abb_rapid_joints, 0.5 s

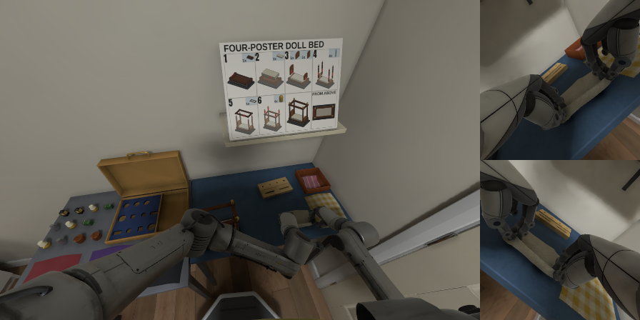R joints -18 31 -8 112 32 -41 -3, 449 -382 23, 15 8 -98, 96 23 17, 0, tips 18 48 132, 25 60 135, 6 57 133, -11 46 61. L joints 49 -10 -106 72 2 -82 117, 438 -248 23, 17 -5 -98, -98 8 -17, 0, tips 19 -49 131, 26 -62 135, 6 -58 133, -11 -46 62. Torso joints 863. Base. Head -4 45. Camera 135 -9 784, 70 -5 -71, -7 -100 0
T_ROB_R: MoveAbsJ [-18.0,31.1,-7.8,112.0,31.9,-41.4,-2.9], vmax, fine, tool0;
T_ROB_R: g_MoveTo 0.0;
T_ROB_R: Set_thumb [18.2,47.6,132.2];
T_ROB_R: Set_index [25.4,60.1,134.8];
T_ROB_R: Set_middle [6.0,57.0,132.8];
T_ROB_R: Set_ring [-11.4,46.2,61.3];
T_ROB_L: MoveAbsJ [48.6,-9.8,-105.8,72.0,2.0,-82.2,116.6], vmax, fine, tool0;
T_ROB_L: g_MoveTo 0.0;
T_ROB_L: Set_thumb [18.6,-49.0,131.1];
T_ROB_L: Set_index [25.7,-62.0,134.9];
T_ROB_L: Set_middle [6.3,-57.6,133.1];
T_ROB_L: Set_ring [-10.6,-46.0,61.5];
Set_torso [863.0];
Set_base [0.0,0.0,0.0];
Set_head [-3.9,45.0];

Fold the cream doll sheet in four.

T_ROB_R: g_MoveTo 32.1;
T_ROB_R: Set_thumb [14.6,26.6,133.9];
T_ROB_R: Set_index [25.2,75.1,134.8];
T_ROB_R: Set_middle [6.9,75.4,135.0];
T_ROB_R: Set_ring [-10.5,42.9,71.0];
T_ROB_L: g_MoveTo 32.9;
T_ROB_L: Set_thumb [14.3,-25.8,134.3];
T_ROB_L: Set_index [25.5,-75.1,135.8];
T_ROB_L: Set_middle [6.6,-75.1,135.2];
T_ROB_L: Set_ring [-10.6,-43.2,71.7];
